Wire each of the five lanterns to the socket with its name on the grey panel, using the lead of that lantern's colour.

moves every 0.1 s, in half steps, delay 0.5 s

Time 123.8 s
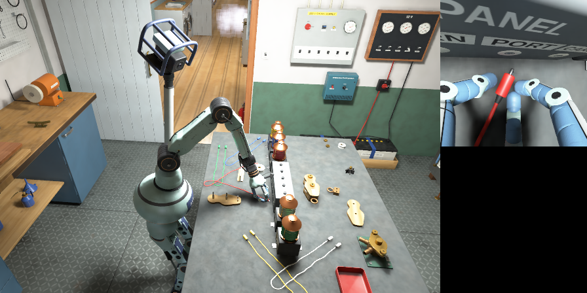C535 R565795548542582462446489417018t500469646i508505647m492505647e503666565

Rt500505500
Rt500505500m503499499
hold
Rt500503499i491497496m508496496
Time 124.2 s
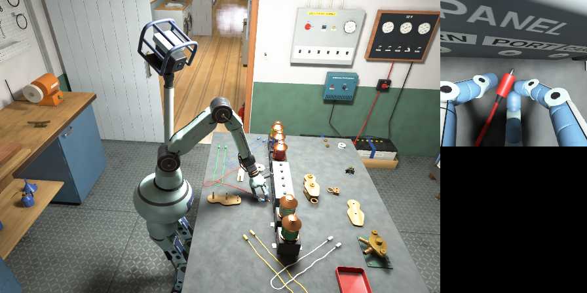C535 R565795548542582462446489417015t500470647i507504647m493504647e503666565

Rt500509496i483492489m516492490
Rt500515493i477488483m523488483
Rt500516493i476488482m524487482
hold
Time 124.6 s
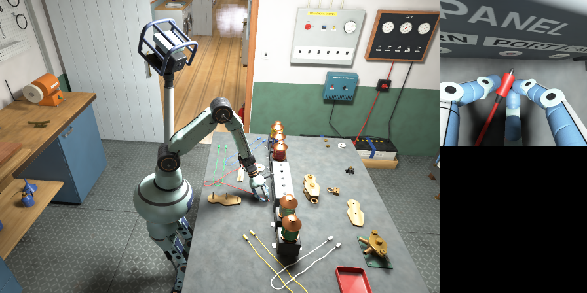C535 R565795548542582462446489417010t500475646i507503648m494503648e503666565

R498508496t500517492i473487478m526486478
R497508495505500497500t500524488i466483469m533482469
R497510495511500495500i466483468m534482468
R498510496507500496500t500525488
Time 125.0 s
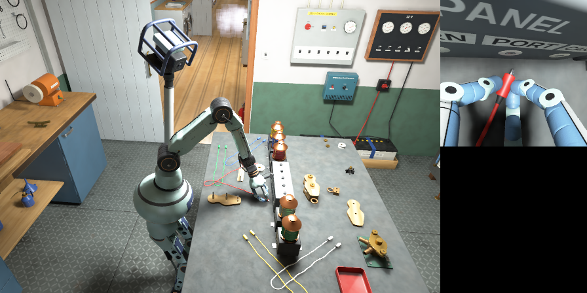C535 R565795548542582461446489417007t500477645i506501647m495502647e503666565

Rm533482468
R499508498i465483467
hold
hold
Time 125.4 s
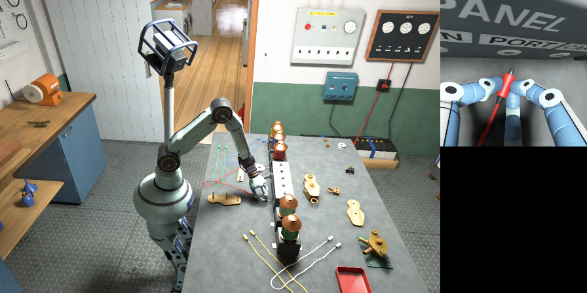C535 R565795548544582464446492416006t500477645i506500647m496501647e503666564

R499512498t500523488i466484469m532482470
R499516498t500522489i467484471m531483471
R499518498t500521490i468484472m530483473
Ri468485473
Rm529484474
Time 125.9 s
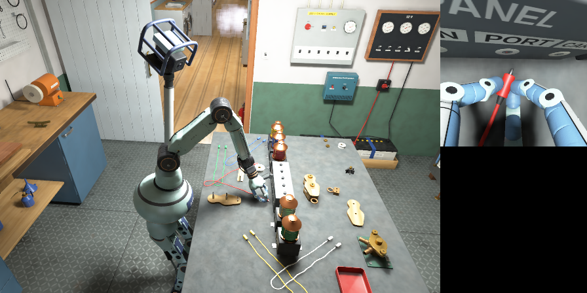C535 R564796548545582466446495416005t500477645i506500647m496501646e502665563

Ri469485473
Ri469485474m528484475
Rt500520491
R499514498i470486475m527484476
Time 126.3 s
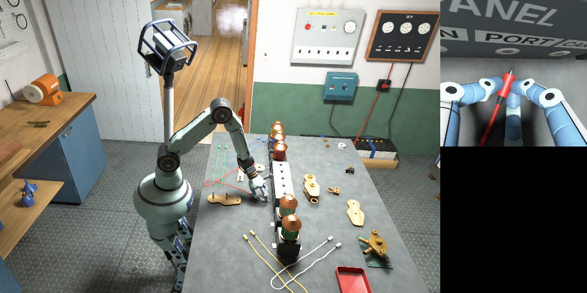C535 R564796548545582466446495416005t500477645i506500647m497502646e503665563

R499508498t500518491i471486476m526485477
R499498498t500518492i472487477m526485478
R499488498501490502500t500517492i472487478m525486479
R499478498500480500500t500515494i475489482m523487482
R496476497499472498500t500511496i480491486m519490486
R497482499499468498500
R498484501500466500500m519490487
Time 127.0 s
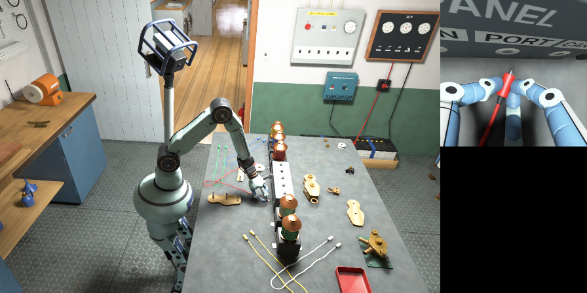C535 R564796548545582466446495416006t500477645i506500647m496501646e502665563

R498486501500466500500i480492487
R500484500500468500500
R503486501500474500500
R503492501500484500500
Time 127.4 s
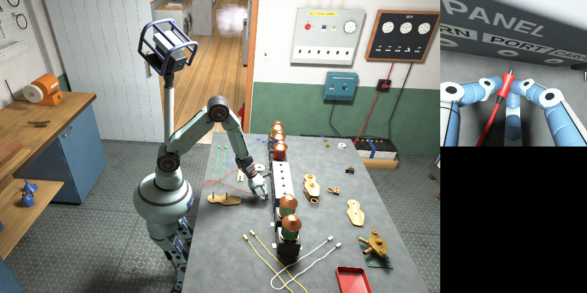C535 R564791548550582473460495408006t500477645i506500647m496501647e499662561

R500498500
hold
hold
R509500500i479491485m520489485
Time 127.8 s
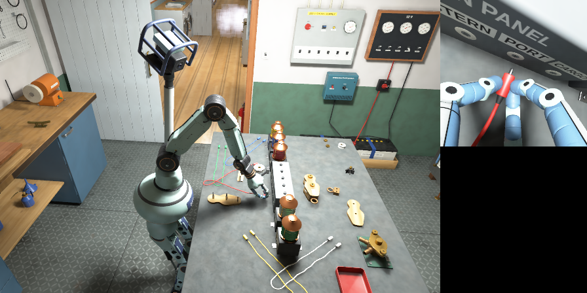C535 R564788548555582486483495402007t500476645i506500647m495502647e495658556

R517500498t500513494i478490484m521489484
R517500498t500514494
R513500498
R509500500
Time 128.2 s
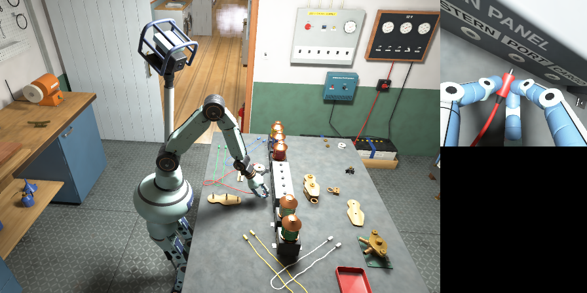C535 R564787548556582489488494401007t500476645i506500647m495502647e494657555

R507500501
hold
Rt500515494i476490483m523488483
Rt500517492i474488480m525487480
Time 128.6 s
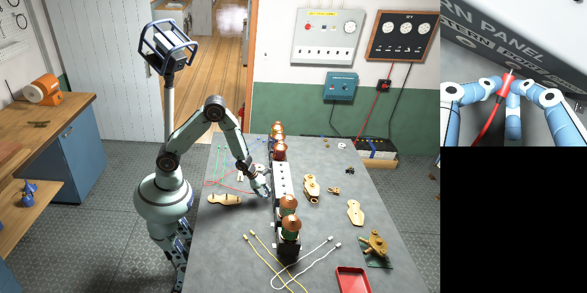C535 R567787548556582489488495401006t500477645i506500647m496501647e495658555

Rt500519491i472487477m527485477
Rt500520491i471486476m528485476
hold
hold
R504500498
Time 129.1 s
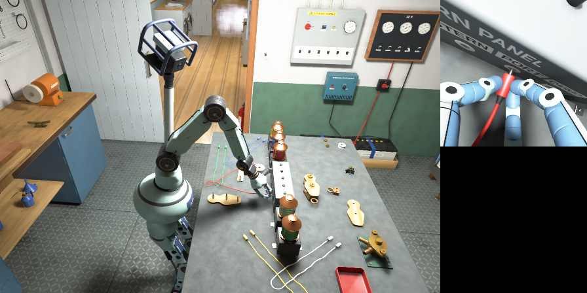C535 R568787548556582489488494401006t500477645i506500647m496501647e496659555

R506500499
R506500499
hold
hold
